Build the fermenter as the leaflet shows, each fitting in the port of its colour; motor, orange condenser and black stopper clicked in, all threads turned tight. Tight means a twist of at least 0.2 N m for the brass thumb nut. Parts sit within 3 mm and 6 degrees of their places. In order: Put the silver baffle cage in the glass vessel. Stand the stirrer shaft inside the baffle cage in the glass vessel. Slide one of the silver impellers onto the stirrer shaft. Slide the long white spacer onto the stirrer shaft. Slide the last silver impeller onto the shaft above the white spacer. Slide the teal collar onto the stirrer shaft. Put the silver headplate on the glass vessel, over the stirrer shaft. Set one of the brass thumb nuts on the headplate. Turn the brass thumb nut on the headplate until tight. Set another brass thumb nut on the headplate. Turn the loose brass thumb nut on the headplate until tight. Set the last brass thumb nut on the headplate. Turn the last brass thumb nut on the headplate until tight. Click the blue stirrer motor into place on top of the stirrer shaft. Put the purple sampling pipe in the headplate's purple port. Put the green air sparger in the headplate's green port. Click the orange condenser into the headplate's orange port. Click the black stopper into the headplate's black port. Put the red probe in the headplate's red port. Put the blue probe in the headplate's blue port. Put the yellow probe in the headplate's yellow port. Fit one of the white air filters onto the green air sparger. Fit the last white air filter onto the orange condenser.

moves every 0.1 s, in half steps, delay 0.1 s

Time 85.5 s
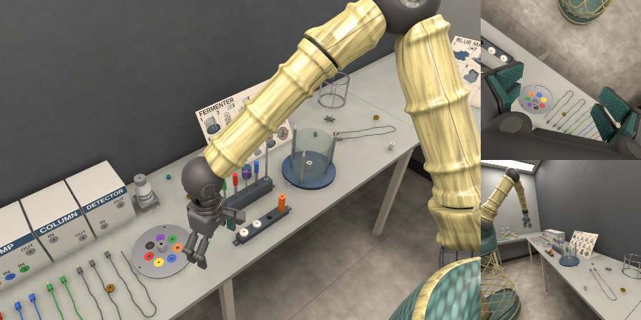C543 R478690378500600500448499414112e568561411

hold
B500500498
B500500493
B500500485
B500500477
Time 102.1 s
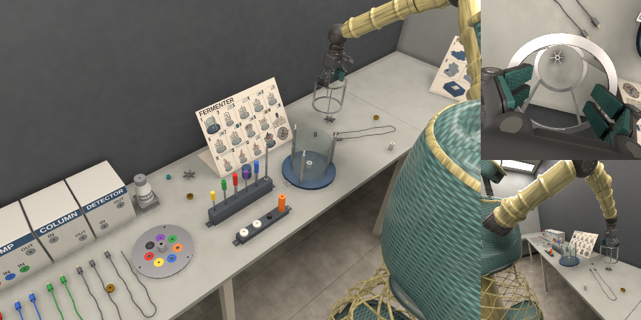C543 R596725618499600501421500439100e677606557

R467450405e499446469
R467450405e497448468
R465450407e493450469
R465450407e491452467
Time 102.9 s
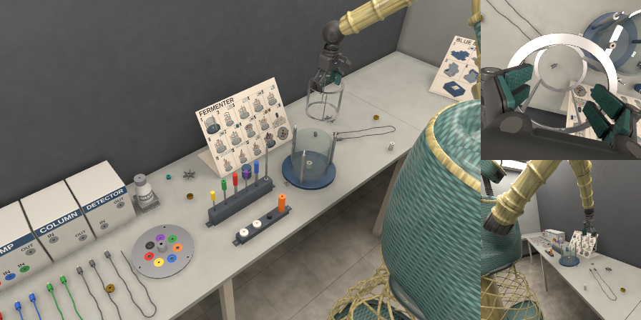C543 R581705578499600500421500439100e675582542

R464458403e480458463
R464466401e476462464
R462476400e468466466
R462486400e462470467
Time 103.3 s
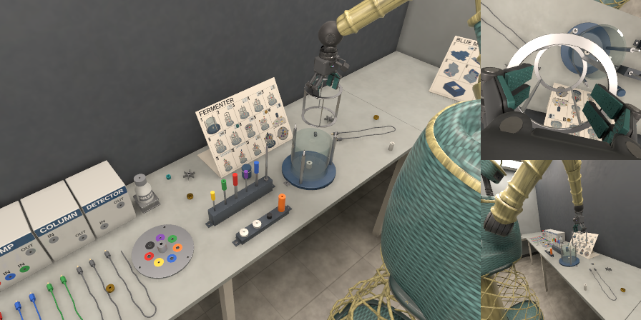C543 R573697556500600500421500439100e670573534

R464494403e459472470
R468496411e459476472
R474498430e467484479
R483498452
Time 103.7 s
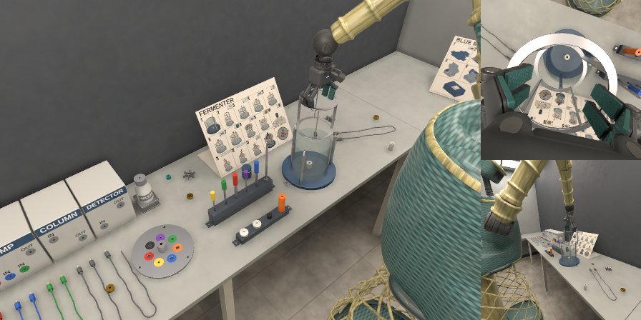C543 R566696537500600500421500439100e661566527

R491498475
hold
hold
hold
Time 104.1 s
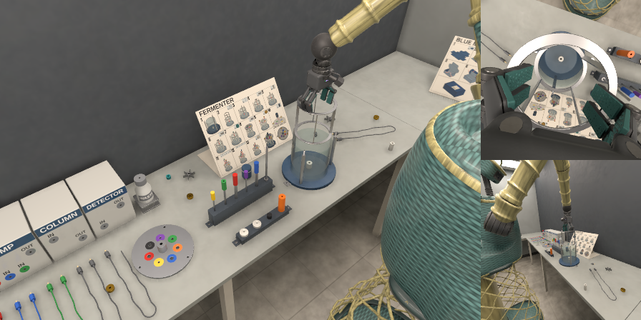C543 R564696532500600500421500439100e658564524

hold
R500512498500498498500
R502528498
R502536500498500498500
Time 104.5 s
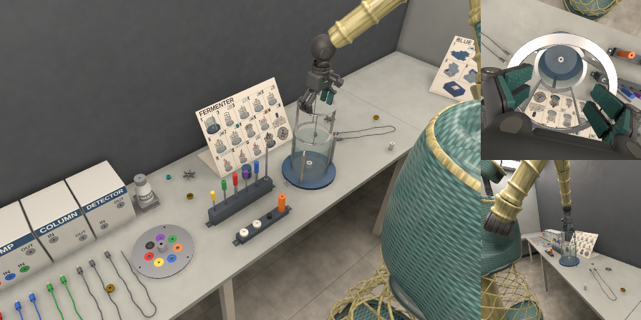C543 R564699532500600500421500438100e657565525

R502532500
R500524498e490512510
R502520498
R500518498
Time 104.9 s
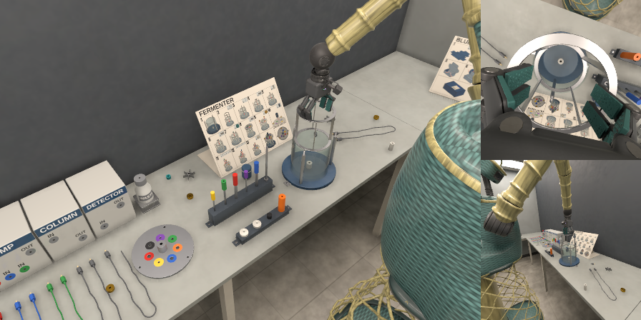C543 R564706532501600499421500439100e653568527

R500516498
R500508500
hold
hold
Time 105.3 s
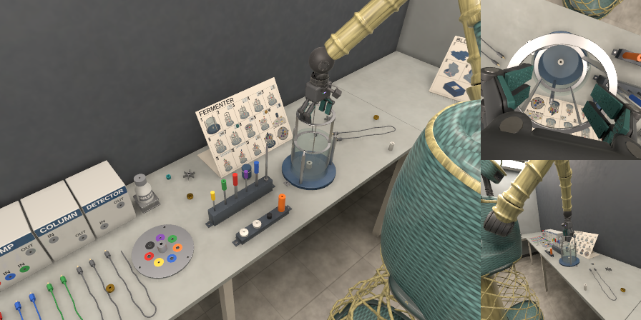C543 R564709532501600499421500438100e651569528

R500498498
hold
R500498498
hold
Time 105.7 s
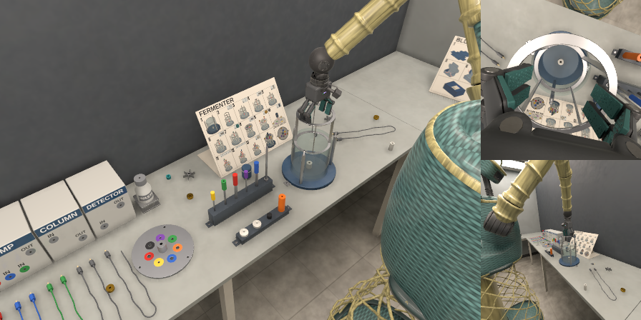C543 R564709532501600499421500438100e651569528

R502500500
R500518500
R500540498
R500556498e466520514
R500560498e463524516
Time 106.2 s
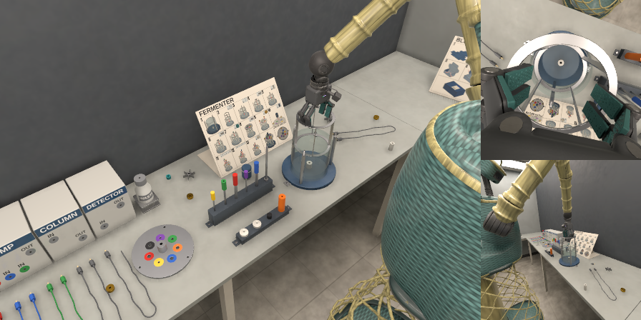C543 R565714532501600499421500439100e648570529

R500562500e458526513
R500562500e457526509
R500560498e457526509
R500558498e457526509
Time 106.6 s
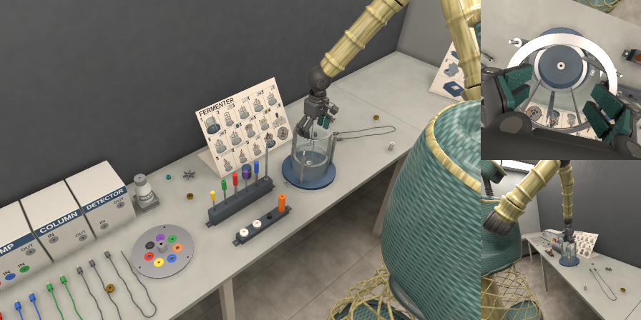C543 R564728532501600498421500439100e638576532

R502554498e459524507
R502546498e466522505
R500530500
R500516500
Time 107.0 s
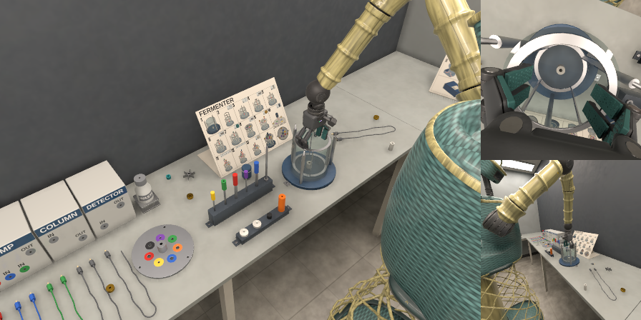C543 R564741532501600498421500439100e629582534

R500506498
hold
R500498500
R500498500500500500490
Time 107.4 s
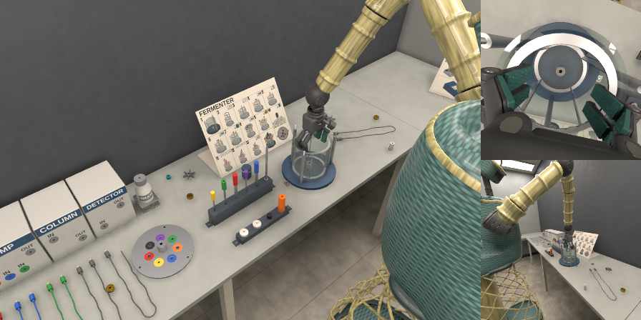C543 R564743532501600499421500439100e627584534

R500498500500500500490
R500498500500500500490
R500502500500500500480
hold
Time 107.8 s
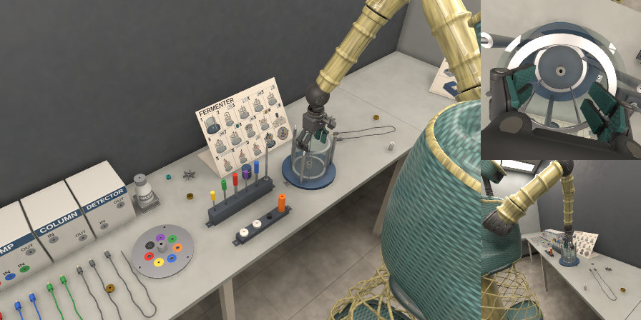C543 R564743532500600499421500439092e627584534

hold
R500498498
hold
hold
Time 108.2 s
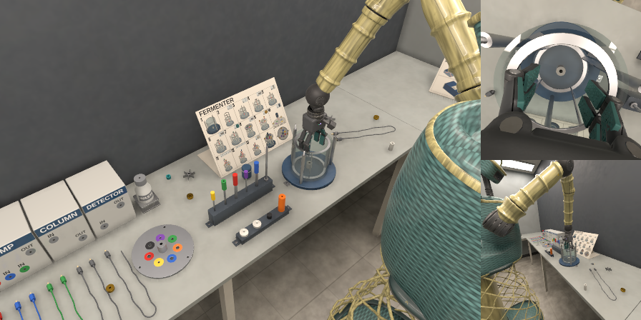C543 R564743532500600499421500439075e627584534

hold
hold
hold
R502500500
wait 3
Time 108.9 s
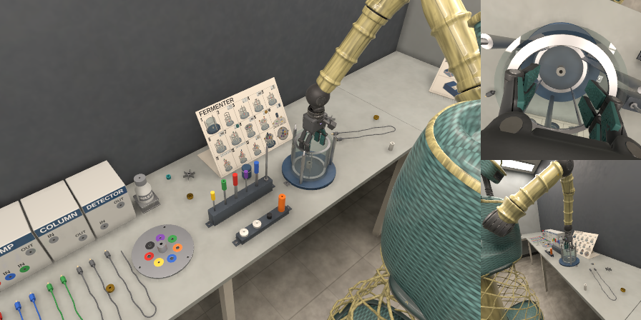C543 R565743532500600499421500439075e627584534

R500484500
R500466500
R502450500
R497440497500500500460e541474493
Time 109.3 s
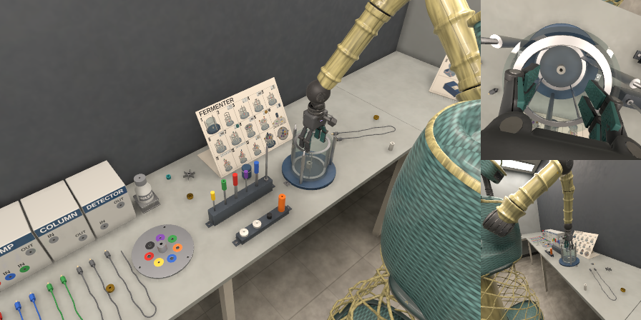C543 R565738532500600499421500439075e630581534

R477432487500500500460e530474489
R452430476500500500460e510476479
R429440464500500498475e480482474
R414452455e459490472
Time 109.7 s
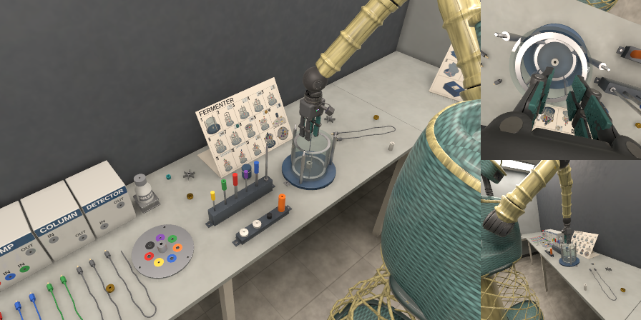C543 R558724529500600499421499439030e636575530

R408460453500500500500e447496473
R408464453e445498471
R408464453500500502500e444500469
R408464453e446502469
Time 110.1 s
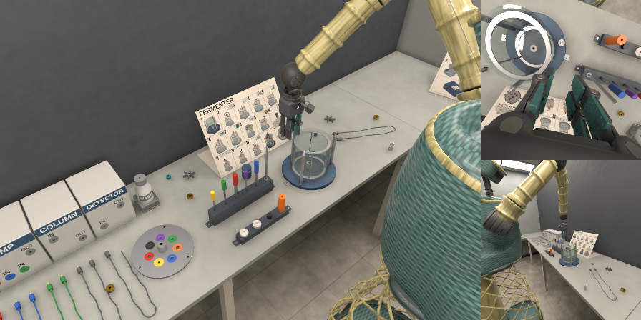C543 R538714519501600499421500438030e625574524

R412466456e448504470
R420470460500500502500e453506473
R438478469e463506480
R458484478e474504485
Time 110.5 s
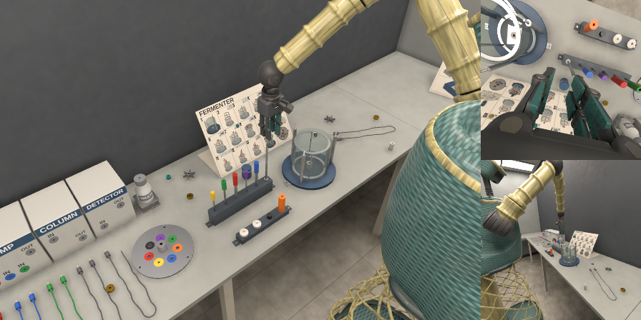C543 R519707510500600500421500439030e613574517

R479490490e489502494
hold
hold
hold
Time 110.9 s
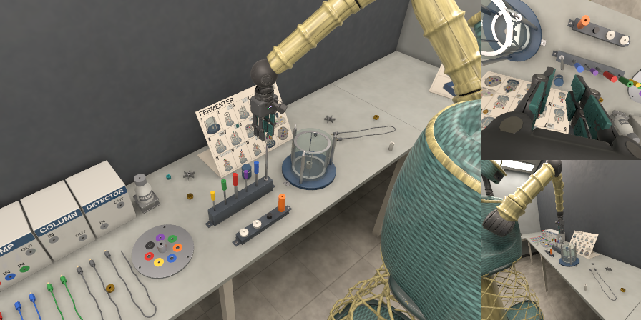C543 R515706508500600500421500439030e609575515

R500518500
R502538500
R502552500
R500554502e475524506
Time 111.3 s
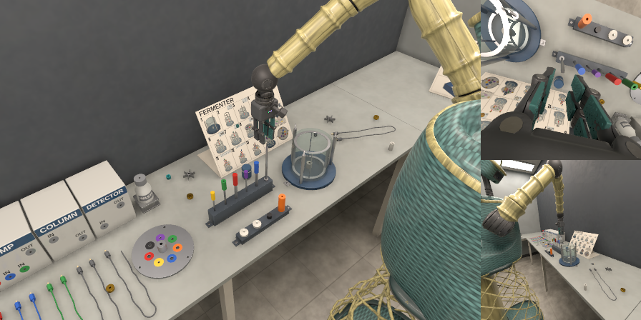C543 R515711508500600500421500438030e607576516

R500546502e479522507
R502538500e482518504
R502530498e486514501
R500524498e488510501
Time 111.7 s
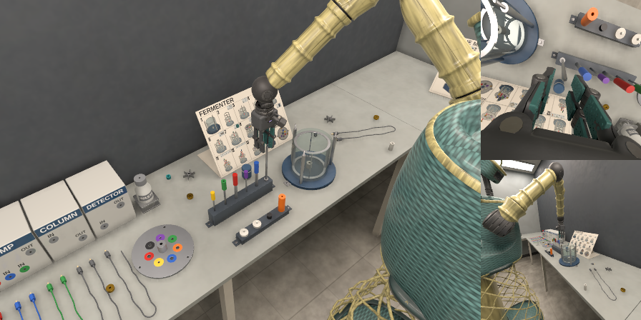C543 R515721508500600500421500439030e602581517

Re492506500
R500504500
hold
R502498500500500500470
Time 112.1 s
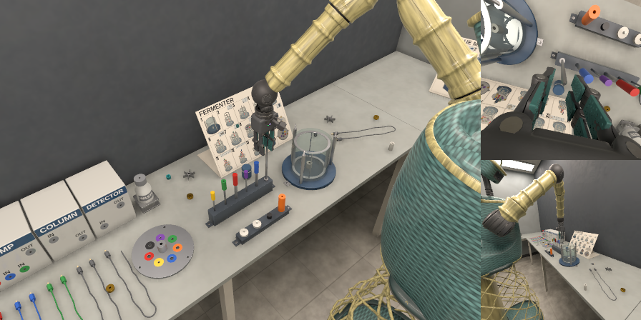C543 R515724508500600500421500439030e601583517

hold
R500500500
hold
hold
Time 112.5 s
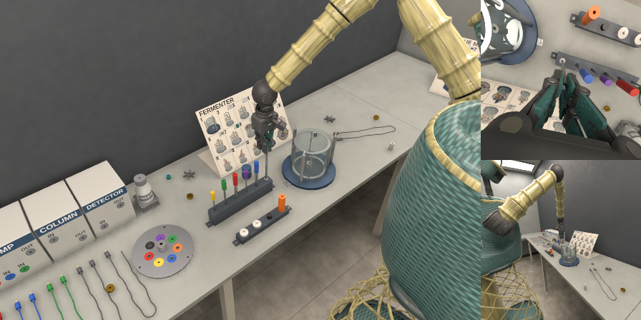C543 R515723508500600500421500439007e601583517

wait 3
R500476500
R502448502
R516424509e549464501
R532414517e567460508
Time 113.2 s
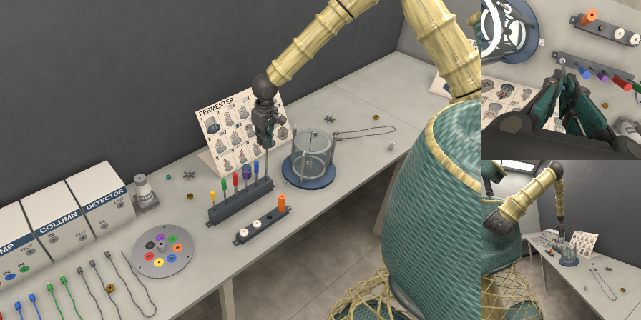C543 R516716509500600500421500439007e604580516

R549416528e581458513
R561422536500498500500e589460515
R568428540e594466518
R571432544e596470516
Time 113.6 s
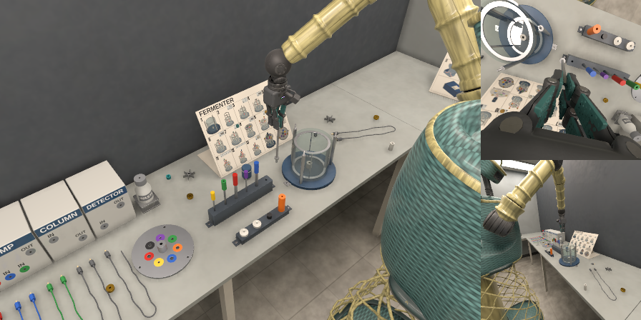C543 R527698515499600500422499438007e621570518

R578440546e598476515
R582448548500498498500e600482517
R587464553e598490519
R590480554e594496518
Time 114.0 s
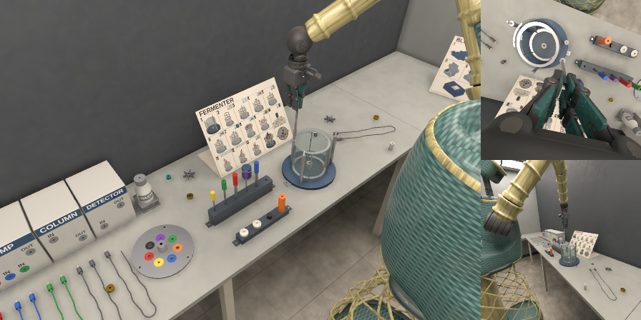C543 R545686525499600500422499437007e644565522

R583510549e576506520
R570540540500498498500e548514524
R540572524e503522524
R510590508e464524522
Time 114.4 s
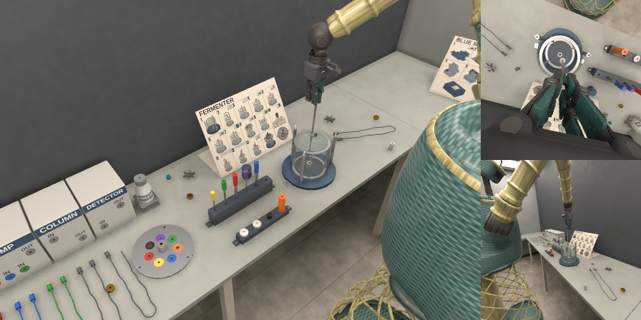C543 R562691535499600499423499436007e661566526

R498594498e449526519
R498582498502500500500e452524517
R502562500e464520514
R504542499e475514509
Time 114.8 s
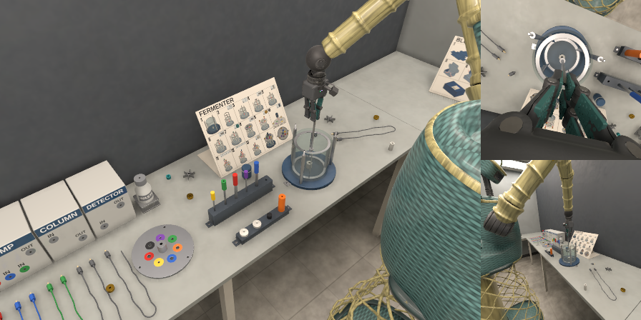C543 R562710535500600500423500436007e652572531

R502522498
hold
R498498498
hold
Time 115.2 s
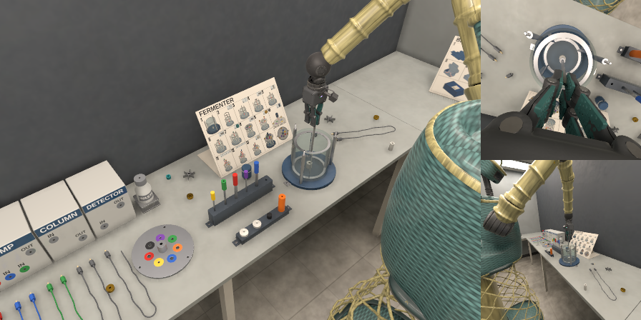C543 R562714535500600500423500436007e648573532

R500502500
R498518500
R498536500
R498536500
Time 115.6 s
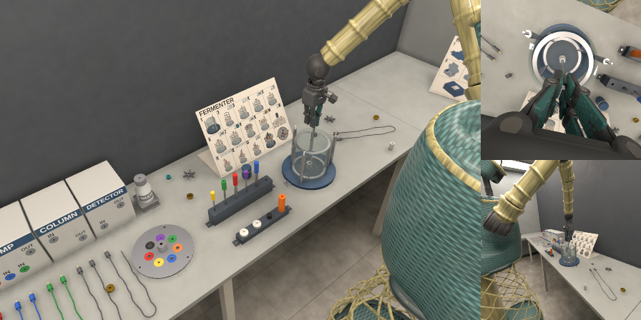C543 R562717535500600500423500436007e647574533

R500528500
R502522498
R502520498e492514510
R500520500e492516510
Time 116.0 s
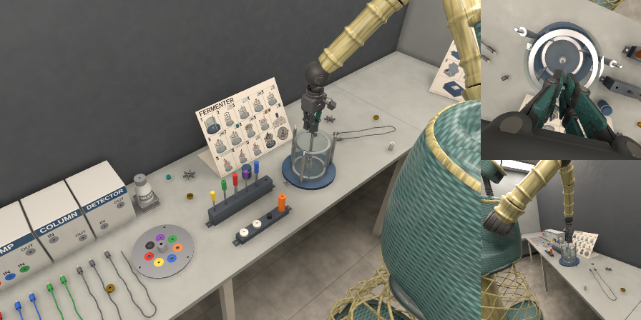C543 R562724535500600500423500436007e642576534

R498520500e489512506
R500512498e490506502
R500502498e496500501
Re498500500
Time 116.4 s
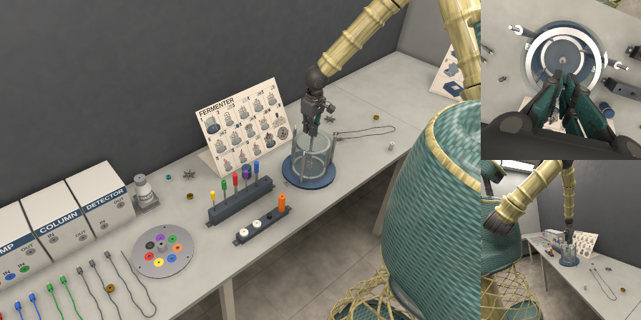C543 R562727535500600500423500436007e640579535

R500500500
R500500500498500500515
hold
hold
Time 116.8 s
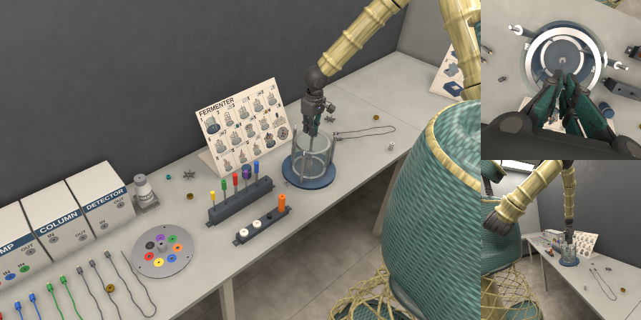C543 R562727535500600499423499436011e641579536

hold
R500494498
R500466500
R501440504500500500540
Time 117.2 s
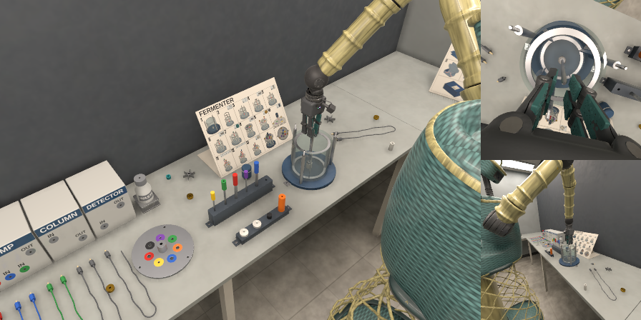C543 R562726535500600499423499436022e641579536

R512438526502500500540
R526456554500500500540
R536492578500500500534e559520528
R540526589e545538539
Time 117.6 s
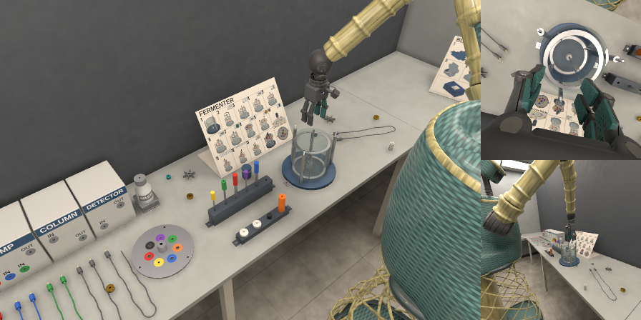C543 R566714543499600500423499436069e652575535

R540544589e531544540
R537548586e525544538
R537550584e522544536
R539552584e522546536
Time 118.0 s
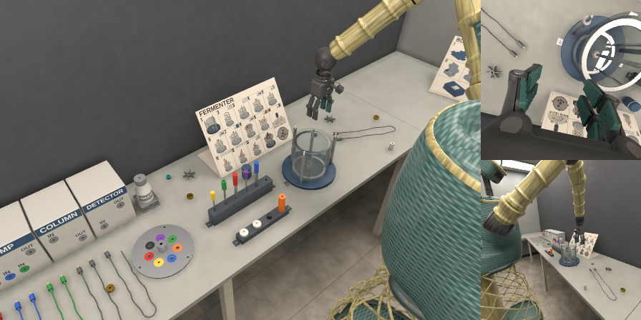C543 R575724563500600499423499436070e661584543

R539554586e522548534
R539554586e519550533
R539552584e519550531
R537550584e519552529
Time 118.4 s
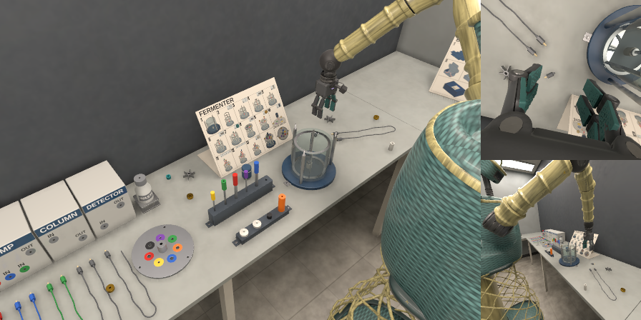C543 R584736582500600499423499436070e666596551

R537550584e517554529
R537552584e516554527
R537552584e514556526
R536552582e511558524
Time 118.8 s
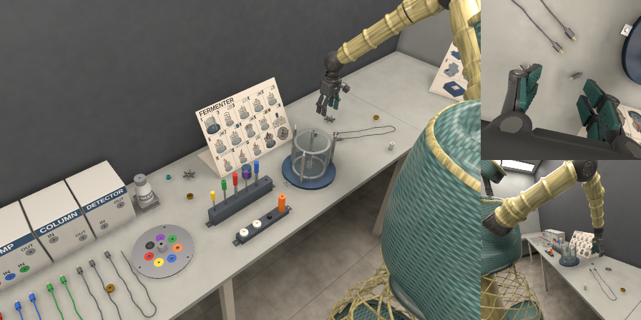C543 R593748601500600499423499436070e671608558

R536548578e509556523
R532544573e506550519
R525534556e503542516
R516522537
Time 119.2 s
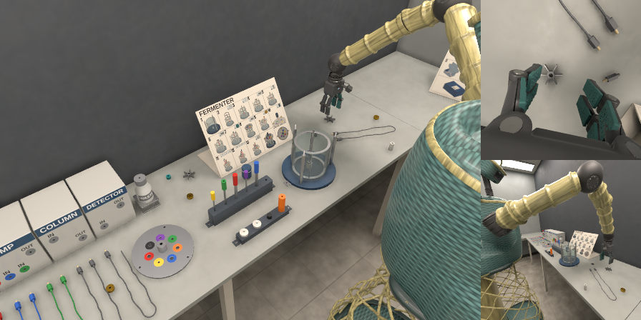C543 R601758617500600499423499436070e673621563

R506510517
hold
hold
hold
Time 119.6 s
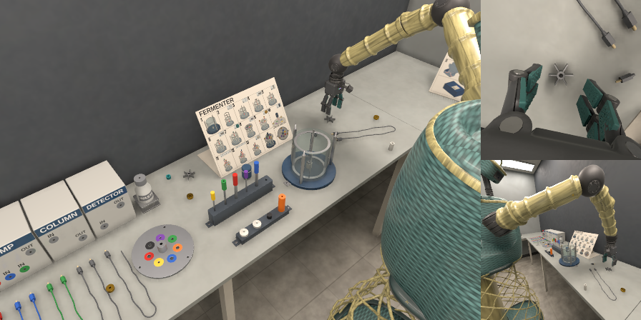C543 R603761621500600500423500436070e674625564

hold
hold
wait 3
R500506498500506500500
R500514498500514500500
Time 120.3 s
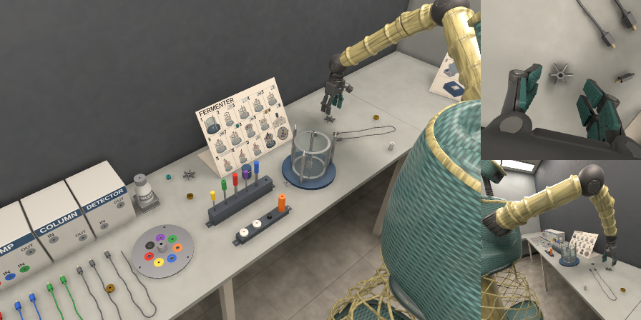C543 R602761621500600500423500436070e673624564

R500524498500522500500
R500530500500526500500
R500542500500522500500
R502548498500516500500e481528508
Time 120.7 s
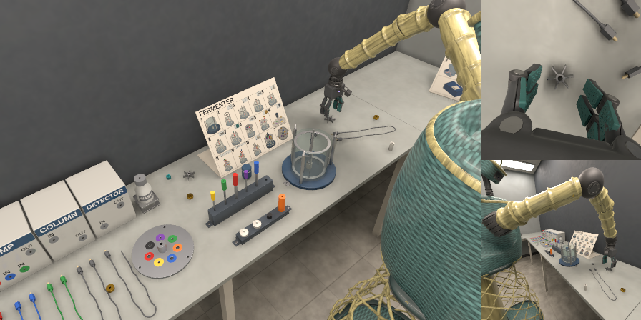C543 R602766621500600500414500449070e670626565

R500542498502508500500e489526506
R500532498e489520505
R500516498500500500500
hold
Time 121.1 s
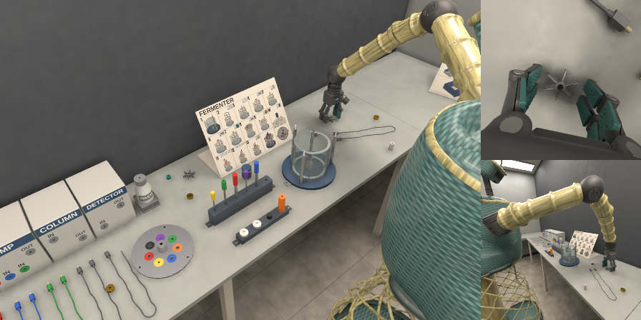C543 R603775621500600500411500455070e667632566

hold
R500498500500500500460
R500498500500500500460
R500498498500500500460
